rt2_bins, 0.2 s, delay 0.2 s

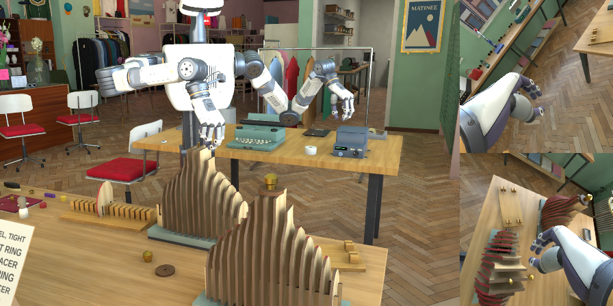R 629 -57 352, -25 -13 -96, 83 48 -28, 12, tips 15 33 124, 24 60 125, 6 60 125, -10 40 66, -21 39 59. L 284 546 346, 0 0 -100, -88 -47 0, 23, tips 15 -28 124, 23 -66 126, 6 -66 125, -10 -40 66, -22 -39 60. Base. Camera 1807 -250 637, -94 20 -26, 21 98 -1

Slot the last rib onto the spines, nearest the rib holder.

0 120 101 140 130 125 90 224 128 128 128 128 128 128 128 128 128 128 128 128 128 128 128 128 128 128 128 128 128 194 128 128 128 128 128 128 128 128 128 128 128 128 128 128 128 128 128 128
